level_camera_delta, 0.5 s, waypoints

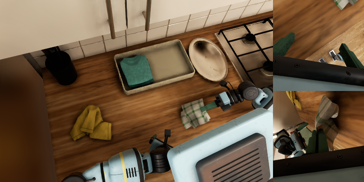R 321 943 344, -84 47 -25, 45 88 13, 3. L 143 979 192, 25 85 46, 88 0 -48, 110. Base. Camera 1944, 0 91 42, 100 -1 0

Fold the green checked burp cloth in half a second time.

R541528512502500493501 L500500500 B500500500
